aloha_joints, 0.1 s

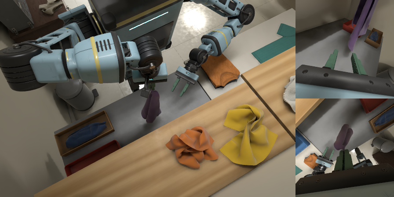R joints 144 32 -109 120 123 -78 101, 336 -114 421, 1 0 -100, -39 -92 0, 2. L joints 51 53 -83 133 7 -26 42, 321 37 177, 41 -81 -42, -89 -46 1, 40. Torso joints 499. Base. Camera 610 -234 1045, -35 13 -93, 47 88 -6
[0.888, 0.931, -1.457, 2.328, 0.116, -0.458, 0.741, 0.36, 2.522, 0.563, -1.911, 2.091, 2.148, -1.366, 1.756, 0.02, 0.499, 0.000, 0.000, 0.000]

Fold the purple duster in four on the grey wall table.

[0.822, 0.911, -1.420, 2.323, 0.004, -0.424, 0.795, 0.36, 2.533, 0.552, -1.928, 2.086, 2.163, -1.356, 1.856, 0.03, 0.499, 0.000, 0.000, 0.000]
